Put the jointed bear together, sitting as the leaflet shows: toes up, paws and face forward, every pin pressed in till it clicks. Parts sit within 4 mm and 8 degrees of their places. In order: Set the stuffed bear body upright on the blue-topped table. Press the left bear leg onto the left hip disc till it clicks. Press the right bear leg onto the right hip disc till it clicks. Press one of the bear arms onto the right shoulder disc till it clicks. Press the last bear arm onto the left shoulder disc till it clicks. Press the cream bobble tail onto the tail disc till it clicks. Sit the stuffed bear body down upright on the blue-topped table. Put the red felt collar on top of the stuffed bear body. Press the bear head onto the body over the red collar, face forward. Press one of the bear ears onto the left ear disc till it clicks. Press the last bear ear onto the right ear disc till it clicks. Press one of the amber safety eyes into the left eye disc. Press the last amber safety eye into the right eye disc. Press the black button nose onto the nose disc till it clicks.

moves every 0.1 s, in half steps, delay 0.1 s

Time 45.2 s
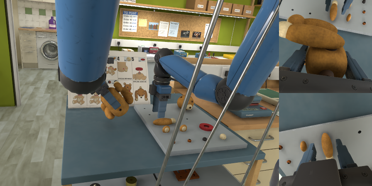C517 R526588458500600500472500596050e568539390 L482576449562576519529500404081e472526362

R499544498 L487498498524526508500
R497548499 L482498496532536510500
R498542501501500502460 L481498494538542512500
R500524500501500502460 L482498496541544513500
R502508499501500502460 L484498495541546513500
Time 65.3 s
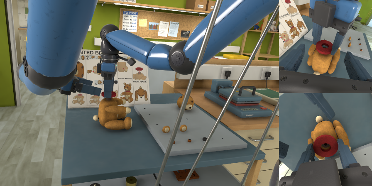C517 R474571457501600500499500600057e535520407 L463562451583529548550499414094e457523359

L502500499500500500500
R502500499
hold
R502502499499500503500
R503504501
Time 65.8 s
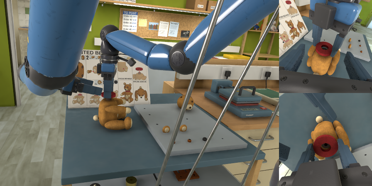C517 R474571457500600500499500600057e535520406 L463562451583529548551499414094e458523359

R503506501
R502508499
R502510499
R500510500
R500510500
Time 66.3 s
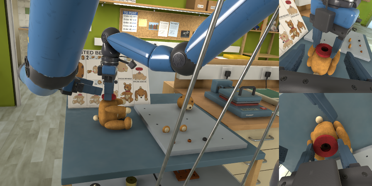C517 R474573457499600499499501600057e536521406 L463562451583529548551499414094e458523359

R500510500
hold
hold
hold
R500500500500500500515
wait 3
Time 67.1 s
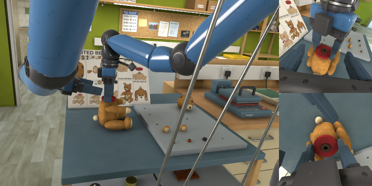C517 R474575457499600500499500600057e536521406 L463562451583529548550499414094e458523359

hold
hold
R503488501
R507468501501502502500
R527466513502510504522
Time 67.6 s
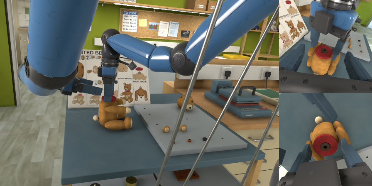C517 R475573457499600500499500600072e536521406 L463562451583529548551499414094e458523359

R561482531503520505500
R587498545504526507500
R600508552505530509500
R603512554506534511500
R605512553507536512500
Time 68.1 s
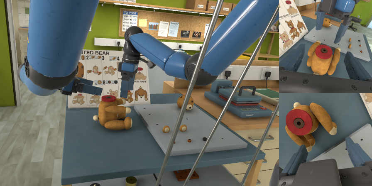C517 R495571468493600504521498598094e548528406 L463562451583529548550499414094e458523359

R602510552508536511500
R603512554507536510500
R603512554507538510500
R605514553510540511500
R605514553511542512500
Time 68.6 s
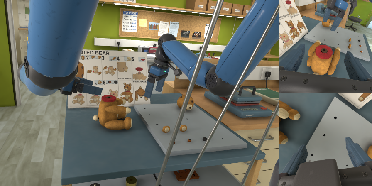C517 R526575485484597517558495581094e566535403 L463562451583529548551499414094e458523359

R607514552511544512500
R607514552511546512500
R607514552514548513500
R600514549513548511500
R588514542513544511500
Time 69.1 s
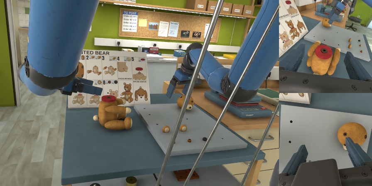C517 R553578498483593533585497552094e575537401 L463562451583529548551499414094e458523359

R570510533512536510500
R548506522507526505500
R527504513505516502500
R512500505
hold
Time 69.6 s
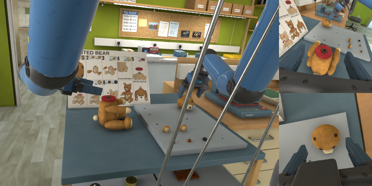C517 R567581505487589544596500528094e579537400 L463562451583529548551499414094e458523359

hold
hold
R496520509
R493538517
R492546523
R491548525
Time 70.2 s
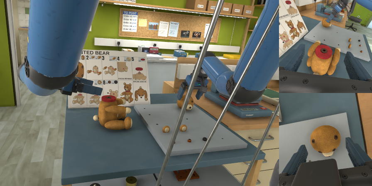C517 R567586507487589544596500528094e579536403 L463562451583529548551499414094e458523359

R493544522
R495534516501498502460
R497520508501498502460
R499504503500500500460
hold
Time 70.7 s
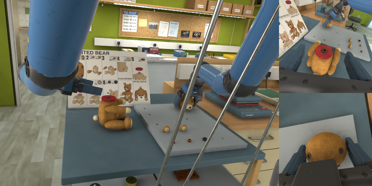C517 R565595512486589544596500529086e578534407 L463562451583529548551499414094e458523359

R499498498500500500490
R500500500500500500490
R500496500500500500490
R497478499
R488460495497496499500
R450464486496482500500
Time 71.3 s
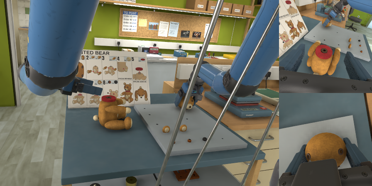C517 R565593512487589544596500529084e578534407 L463562451583529548550499414094e458523359

R411476477493466499500
R390484467490456498500
R380484461491452500500
R379480455492452502500
R383476449494452501500
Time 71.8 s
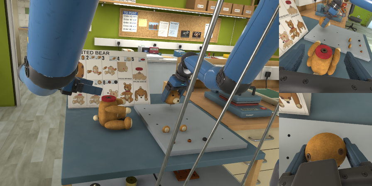C517 R541587505476592531582502557084e573533408 L463562451583529548551499414094e458523359

R387472444496450500500
R388468442496448502500
R390462438497448504500
R396458435500450504500
R400456431500450504500
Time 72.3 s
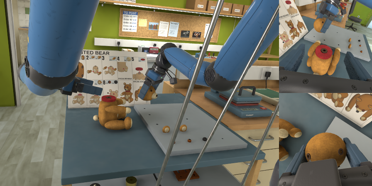C517 R510579489464592513546505589084e563531409 L463562451583529548550499414094e458523359

R404454426500450504500
R408448424503448505500
R413448421504448507500
R421448424504452507500
R433454429504458507500
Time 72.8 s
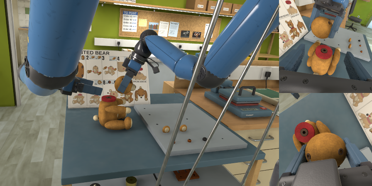C517 R482565467458590494494503600084e552529407 L463562451583529548550499414094e458523359

R452478448503468505500
R472504468502480504500
R487508484501490502500
hold
hold
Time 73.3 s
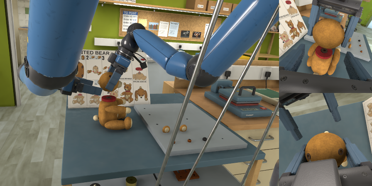C517 R472561456457589487472500596084e549528405 L463562451583529548550499414094e458523359

hold
hold
R503514501
R503526501498502501500
R503526501
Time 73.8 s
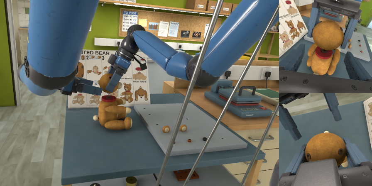C517 R472564456457589487473501596084e549528405 L463562451583529548551499414094e458523359

R502522499
R500520500
R500522500
R500524500
R500528500
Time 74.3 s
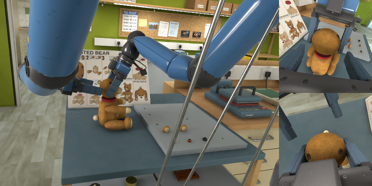C517 R472568457456589487473501596084e550529405 L463562450583529548550499414094e458523359

R500528500
hold
hold
R502510499
R502502499499500498510
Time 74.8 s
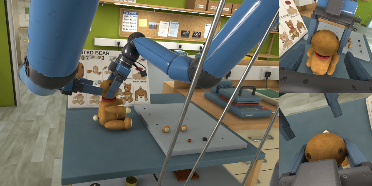C517 R472569457455589487473500596084e550529405 L463562450583529548551499414094e458523359

R500500500
hold
hold
hold
hold
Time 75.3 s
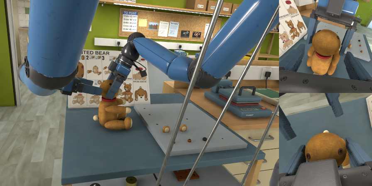C517 R472569457456589487473501596094e550529404 L463562451583529548550499414094e458524359

R502496499
R510478502
R522458507500502500460
R536440508500512500460
R546432505500524500460
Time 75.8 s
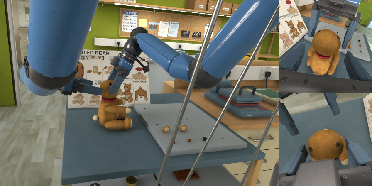C517 R476563458456589488475501597094e551529405 L463562451583529548550499414094e458523359

R547448503499540498500
R544468497499552498500
R543480496500558500460
R543484496500560500471
R544490497497560499500
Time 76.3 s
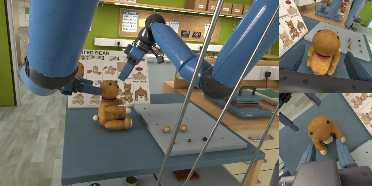C517 R488552458455589508520501598044e558535398 L463562451583529548550499414094e458523359

R544492497497560499500
R546496496500558500500
R546500496500558500500
R547504495499560498500
R547506495499560498500
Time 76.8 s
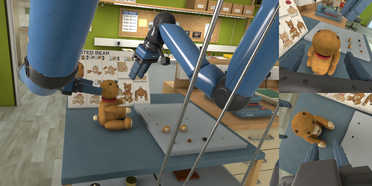C517 R501550457466589530569502572036e564539388 L463562451583529548550499414094e458523359

R547510495499560498500
R548512493500560500500
R548516493500560500500
R550520492497558499500
R550524492497558499500
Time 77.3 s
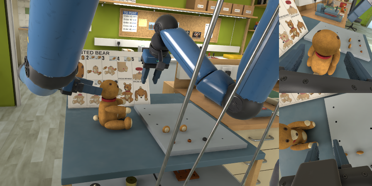C517 R514554455488590543597502522036e569541381 L463562451583529548550499414094e458523359

R549528490499560498500
R549532490500560500500
R549534490500560500500
R548538488499560498500
R547542486499558498500
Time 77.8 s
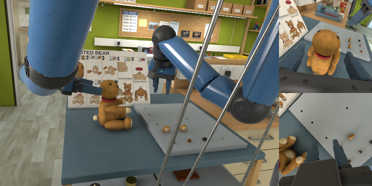C517 R528562453514590541594501466036e572542377 L463562451583529548551499414094e458523359

R549546486500558500500
R549548486500560500500
R547552486500560500500
R547554486500560500500
R544556486497556499500
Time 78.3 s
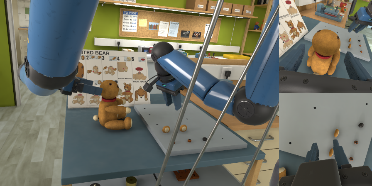C517 R541576449534590527561501421036e574542376 L463562451583529548551499414094e458523359

R538554487497550499500
R528540490500538500500
R519526492500526500500
R509512495500512500500
hold
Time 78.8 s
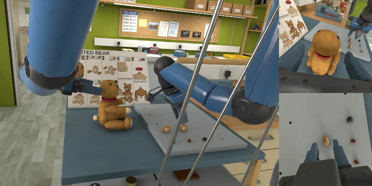C517 R549587446542590512528500404036e574542377 L463562451583529548551499414094e458523359

hold
hold
R505512502 L518504509
R511526503 L537510519501500502500
R516534505 L547516525
R518536504 L547516525
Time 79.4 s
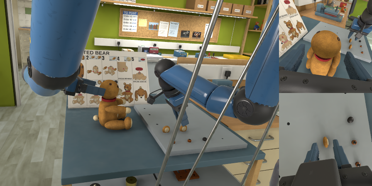C517 R550590446542590512528500404036e575542376 L467563453583529548550499414094e459524360

R515532503 L542512523
R511522503501500502464 L532510517500500500460
R505512502 L516506509500500500460
L505502502500500500460
hold
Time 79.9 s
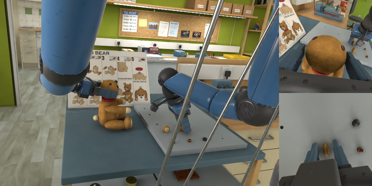C517 R554598448541590512528500404022e576542375 L477567458583529548550500414094e463523363

hold
L500498500500500500490
R500496500 L500498500500500500490
R498478501500498500500 L500498500500500500490
R491460505500496500500
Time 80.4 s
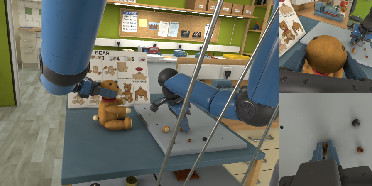C517 R554597448541590512528500404013e576542375 L477567458583530548550499414081e463523363

R465460519496484505500
R435466532489468510500
R412468544486458512500
R400468550485454515500
R396464551485452515500
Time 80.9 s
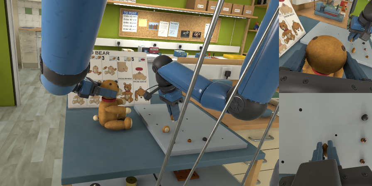C517 R541588454533593514548496412013e570541383 L477567458583530548550500414081e463523363

R395460546487450514500
R395458542487450514500
R397456541486452512500
R400452537486452512500
R400448533485450510500
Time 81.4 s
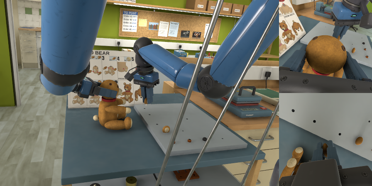C517 R512577467515598512583494445013e554533400 L477567458583530548550499414081e463523363

R400446528485448510500
R401442523485448510500
R405440516481448508500
R411438511479448507500
R424438502476452506500
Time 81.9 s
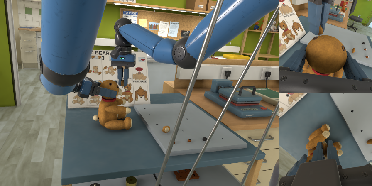C517 R485562474504600500600496492013e536515416 L477567458583530548550499414081e463523363

R441446491476458501500
R465468480479470500500
R487492475487482500500
R500504482
R501502493497498499500
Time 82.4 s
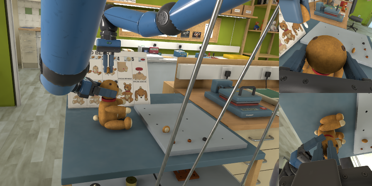C517 R471552471505598482596500526013e525495425 L477567458583529548550499414081e463523363

hold
hold
R505510493503502501500
R508518485
R507520483501502502500
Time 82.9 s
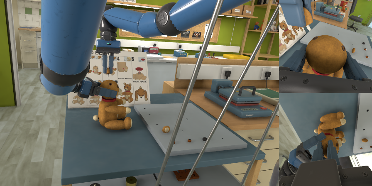C517 R471552470505598482596500526013e525496424 L477567458583529548550499414081e463523363

R504516486
R503514489 L500498500
R503514489 L498498501
R503514489
R504518486 L499498503
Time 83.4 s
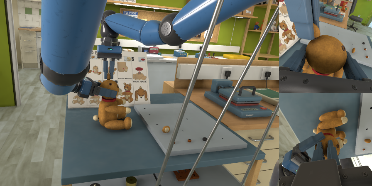C517 R472557467503598482597501525013e527502421 L477567458583529548550500413081e463522363

R504520486
L498498505500498500500
hold
hold
R503510496 L498498505
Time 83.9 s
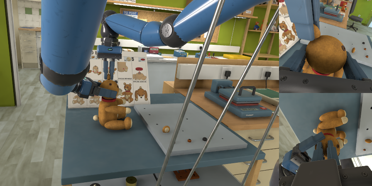C517 R472557466503598483597501525013e527503421 L477567458583529548550500413081e463523363

R501502502497500499515 L499498503
R501500502
hold
hold
R500494500
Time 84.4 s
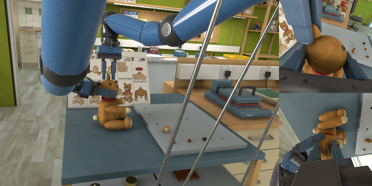C517 R472557467504598482597501525028e527502421 L476567458582530548551500414081e463523363

R500476504
R500456509502502499508
R508456519510518502500
R518470525518538504500
R531492520522550507500
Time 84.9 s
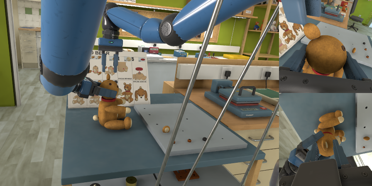C517 R473549470501599487599501516036e528502422 L476567458582529548551500414081e463523363

R543508513520554508500
R554522503517556507500
R561530495514558506500
R570538483511558503500
R576546473508558503500
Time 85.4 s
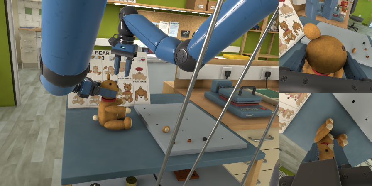C517 R487554471493600505593508464036e540519413 L476567458582530548551500414081e463523363

R584554462506558499500
R588560453504558498500
R589564446501554497500
R589566442497550495500
R587564438495544491500
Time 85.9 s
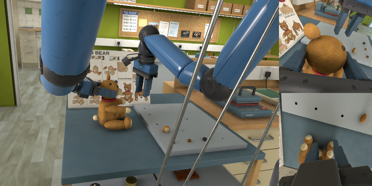C517 R510570459499599512562510422036e558535396 L476567458582530548551500414081e463523363

R584562436494542489500
R574558438494536489500
R564550446495530491500
R547534460496520493500
R527520474497512495500
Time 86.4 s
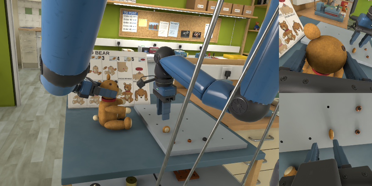C517 R532586443511599505531502405036e574542378 L477567458582530548551500414081e463523363

R512510489498506496500
hold
hold
hold
R502520499498500501500
